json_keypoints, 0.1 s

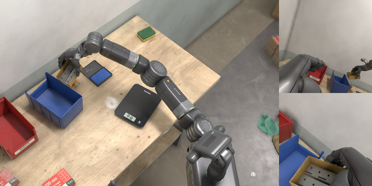R 624 -535 206, 11 24 -97, 89 -46 -1, 71, tips 15 2 125, 21 89 126, 4 88 126, -12 88 121, -28 86 109. L 362 80 380, 5 -91 -40, -93 10 -35, 96, tips 15 12 123, 21 -106 124, 4 -106 125, -13 -107 122, -28 -104 102. Camera 416 430 1494, -8 -55 -83, -100 3 7
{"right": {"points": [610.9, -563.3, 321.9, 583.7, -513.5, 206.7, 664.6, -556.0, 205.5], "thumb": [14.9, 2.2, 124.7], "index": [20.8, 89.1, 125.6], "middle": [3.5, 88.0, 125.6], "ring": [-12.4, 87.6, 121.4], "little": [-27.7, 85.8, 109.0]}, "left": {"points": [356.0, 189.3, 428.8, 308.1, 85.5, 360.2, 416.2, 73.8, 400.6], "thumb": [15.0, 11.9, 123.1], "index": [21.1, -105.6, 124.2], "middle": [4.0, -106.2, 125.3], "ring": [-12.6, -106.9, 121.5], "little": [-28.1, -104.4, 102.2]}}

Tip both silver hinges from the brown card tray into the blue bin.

{"right": {"points": [630.1, -553.5, 329.3, 600.0, -524.8, 210.4, 668.7, -558.9, 209.5], "thumb": [15.0, 9.5, 125.4], "index": [20.8, 86.4, 125.8], "middle": [3.6, 84.5, 125.4], "little": [-27.7, 85.6, 109.0]}, "left": {"points": [355.3, 189.4, 428.9, 307.5, 85.7, 360.3, 415.5, 73.9, 400.9]}}
